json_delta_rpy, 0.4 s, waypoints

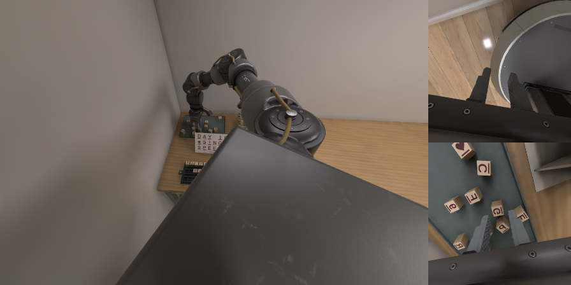R 512 -549 918, 0 1 -100, -31 95 1, 30. L 73 254 480, 0 0 -100, 0 -100 0, 30. Base. Head -58 53. Camera 90 -63 1572, 32 -51 -80, -85 -53 0

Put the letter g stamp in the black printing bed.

{"right": {"position": {"x": -2.0, "y": -3.8, "z": -34.4}, "rotation": {"roll": -0.1, "pitch": -0.1, "yaw": 0.0}}, "left": {"position": {"x": -0.1, "y": -0.1, "z": -0.1}}}
